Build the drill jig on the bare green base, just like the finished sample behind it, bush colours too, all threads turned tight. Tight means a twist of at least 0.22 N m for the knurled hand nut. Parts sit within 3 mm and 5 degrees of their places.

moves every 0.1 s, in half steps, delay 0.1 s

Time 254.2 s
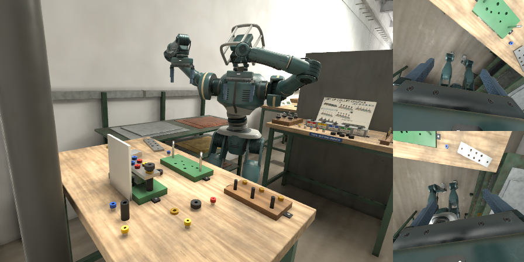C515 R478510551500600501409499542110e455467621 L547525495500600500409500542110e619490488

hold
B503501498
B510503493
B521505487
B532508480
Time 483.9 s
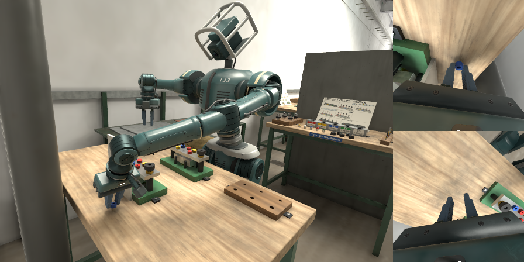C515 R441562510501600500600499498026e423514583 L440596390471591530428499431018e521529407

hold
L518476498500508500500
L540452494502518499500
L569442486503526501500e568458446
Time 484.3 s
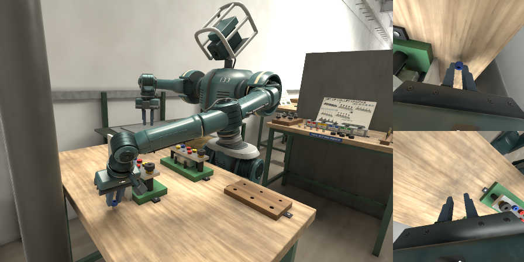C515 R441562510501600500600499498026e423514583 L442593389472591531425499433018e522528406

L591446487503532501500e584456445
L603450491500536500500
L603452504499538498500
L592456533501538497500
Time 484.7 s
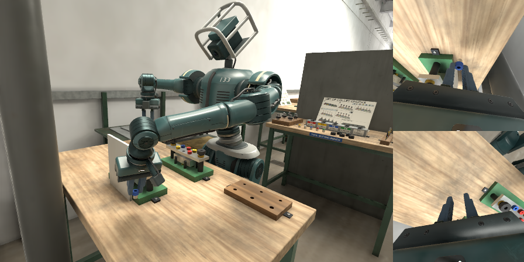C515 R441562510501600500600499498026e423514583 L461582387479591536412499452018e539519394

L575458562502536499500
L555466589502536499500
L536474602502536499500
L526480610502538499500
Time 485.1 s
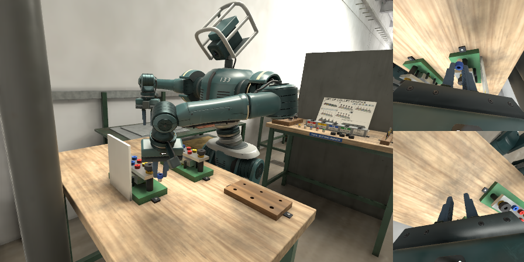C515 R441562510501600500600499498026e423514583 L475574401489591541403499477018e554514389

L522482611502536499500e496486501
L520482612500536500500e482484504
L520480610500536500500e477484506
L522480609502536499500e471484508
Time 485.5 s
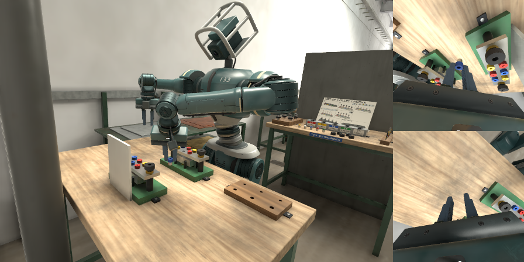C515 R441562510501600500600499498026e423514583 L480570424500591542400499503018e553511389

L522482609502536499500e462488511
L521482607500536500500
L521482607500536500500
L519488608502536499500
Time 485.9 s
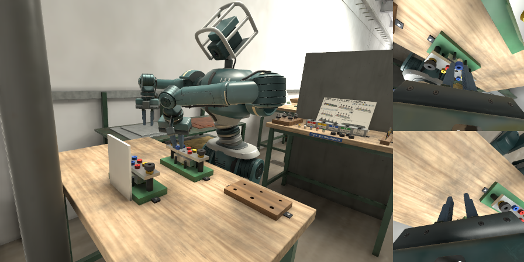C515 R441562510501600500600499498026e423514583 L485567447511591540404500529018e546508391

L520500603502534499500
L514520576502526499500
L510536545500518500500
L504534518500510500500
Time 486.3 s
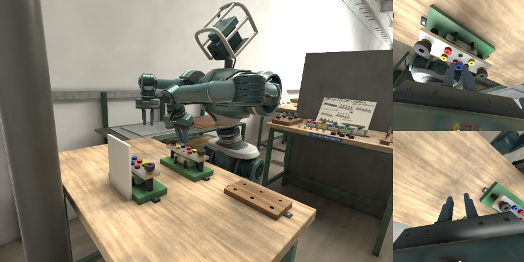C515 R441562510501600500600499498026e423514583 L488568465521591537413500549018e534508396

L502520506
L500508500
L500504500
hold
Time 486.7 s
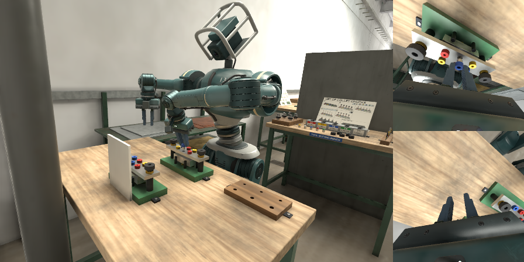C515 R441562510501600500600499498026e423514583 L489572467522591536414500551018e532511398

hold
hold
L501504502e495494504
L501508504498500501500
L501508504
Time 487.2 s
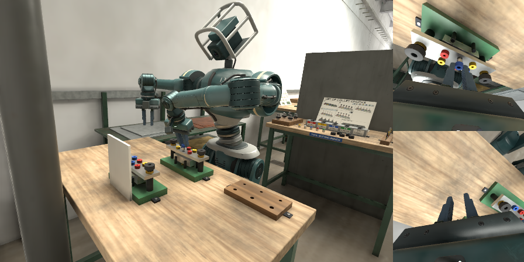C515 R441562510501600500600499498026e423514583 L489573467522591536414500551018e532511398

L501508502
L500508500
L500512500
L500518500
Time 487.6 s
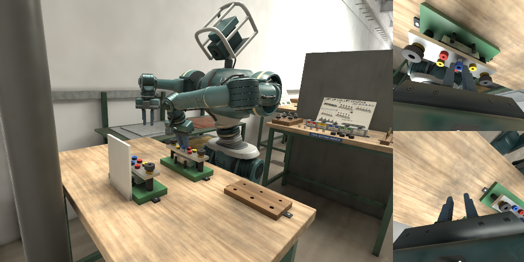C515 R441562510501600500600499498026e423514583 L489575467521591535414500551018e531511398

L500522500
L500514500
hold
hold
